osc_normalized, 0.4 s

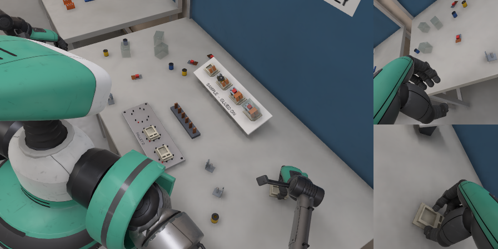R 398 -464 18, 0 0 -100, 96 26 0, 17, tips 15 23 124, 15 67 126, 7 44 70, -10 40 61, -21 40 55. L 376 412 185, 1 0 -100, -97 26 -1, 39, tips 15 -20 124, 21 -74 125, 4 -74 125, -12 -75 122, -28 -77 109. Base. Camera -123 -401 846, 56 30 -77, 50 -87 2

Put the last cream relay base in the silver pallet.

[-0.001, 0.000, 0.026, 0.000, 0.000, 0.000, 0.95, 0.000, 0.000, 0.000, 0.000, 0.000, 0.000, 0.001, 0.001, -0.022, 0.001, 0.006, -0.026, -0.005, 0.000, -0.013, 0.000, 0.000, 0.000, 0.000, 0.000, 0.000, 0.17, 0.000, 0.000, 0.000, 0.000, 0.000, 0.000, 0.000, 0.000, 0.000, 0.000, 0.000, 0.000, 0.000, 0.000, 0.000, 0.000, 0.000, 0.000]
